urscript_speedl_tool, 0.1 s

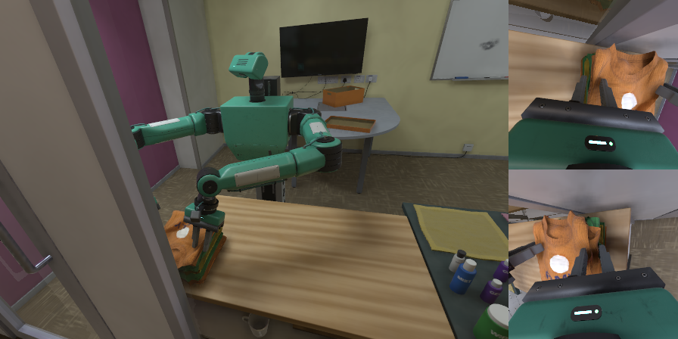R -371 540 584, 33 88 -35, -91 39 14, 24. L -203 540 532, -25 95 -22, -93 -17 32, 26. Base. Camera 1458, -3 48 88, 100 7 0

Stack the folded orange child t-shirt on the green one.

speedl(in_tool([0.001, 0.001, -0.005, -0.09, 0.04, -0.05]), a=5) # right
rq_move(193) # right
speedl(in_tool([0.003, 0.001, -0.010, 0.00, 0.00, 0.00]), a=5) # left
rq_move(187) # left
set_base([0.000, 0.000, 0.00])
